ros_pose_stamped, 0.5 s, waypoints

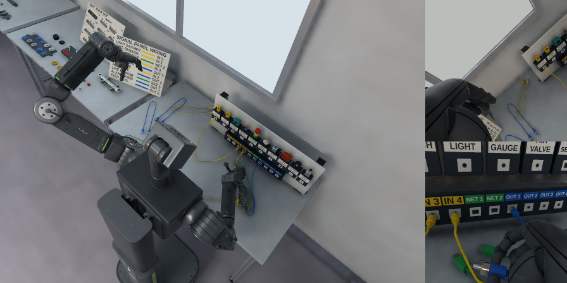R 567 -45 55, 35 51 -78, 84 -54 3, 3, tips 13 28 91, 18 48 92, 5 38 53, -9 36 47, -19 35 43. L 289 445 587, 0 0 -100, -100 0 0, 81, tips 13 10 103, 18 -89 104, 3 -90 105, -11 -90 102, -24 -88 86. Base. Camera -249 -359 1390, 52 32 -79, 66 -74 13
right_pose: {position: {x: 0.5671, y: -0.0449, z: 0.0554}, orientation: {x: -0.825, y: -0.460, z: -0.295, w: 0.145}}
right_gripper: {position: 0.0026}
right_thumb: {thumb_x: 0.0126, thumb_y: 0.0278, thumb_z: 0.0908}
right_index: {index_x: 0.0178, index_y: 0.0481, index_z: 0.0918}
right_middle: {middle_x: 0.0055, middle_y: 0.0379, middle_z: 0.0525}
right_ring: {ring_x: -0.0090, ring_y: 0.0360, ring_z: 0.0467}
right_little: {little_x: -0.0188, little_y: 0.0346, little_z: 0.0431}
left_pose: {position: {x: 0.2892, y: 0.4449, z: 0.5870}, orientation: {x: 0.707, y: -0.707, z: 0.000, w: 0.002}}
left_gripper: {position: 0.0806}
left_thumb: {thumb_x: 0.0126, thumb_y: 0.0104, thumb_z: 0.1033}
left_index: {index_x: 0.0177, index_y: -0.0890, index_z: 0.1042}
left_middle: {middle_x: 0.0033, middle_y: -0.0895, middle_z: 0.1052}
left_ring: {ring_x: -0.0105, ring_y: -0.0901, ring_z: 0.1021}
left_little: {little_x: -0.0237, little_y: -0.0879, little_z: 0.0857}
base: {forward: 0.0000, left: 0.0000, turn_left: 0.000}

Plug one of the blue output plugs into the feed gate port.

right_pose: {position: {x: 0.5249, y: -0.1135, z: 0.1281}, orientation: {x: -0.721, y: -0.510, z: -0.346, w: 0.316}}
right_gripper: {position: 0.0000}
right_thumb: {thumb_x: 0.0156, thumb_y: 0.0408, thumb_z: 0.0838}
right_index: {index_x: 0.0174, index_y: 0.0366, index_z: 0.0855}
right_ring: {ring_x: -0.0090, ring_y: 0.0360, ring_z: 0.0465}
right_little: {little_x: -0.0182, little_y: 0.0340, little_z: 0.0439}
left_pose: {position: {x: 0.2894, y: 0.4448, z: 0.5870}, orientation: {x: 0.707, y: -0.707, z: 0.000, w: 0.001}}
base: {forward: -0.0001, left: -0.0001, turn_left: 0.000}
